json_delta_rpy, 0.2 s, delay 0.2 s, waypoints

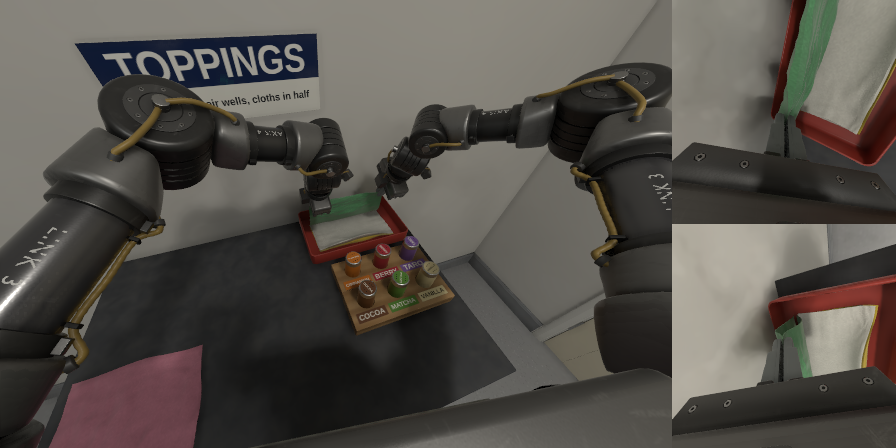R 685 -243 119, 50 8 -86, -85 -14 -51, 3. L 648 -26 119, 50 9 -86, -85 -14 -51, 3. Base. Head -9 46. Camera 130 -12 568, 69 -10 -72, -15 -99 0

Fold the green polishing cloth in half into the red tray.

{"right": {"position": {"x": -36.9, "y": -9.6, "z": -30.0}, "rotation": {"roll": -1.5, "pitch": 9.3, "yaw": -0.2}, "grip": 0.00}, "left": {"position": {"x": -36.9, "y": -9.6, "z": -30.0}, "rotation": {"roll": -1.4, "pitch": 9.1, "yaw": -0.2}, "grip": 0.00}}
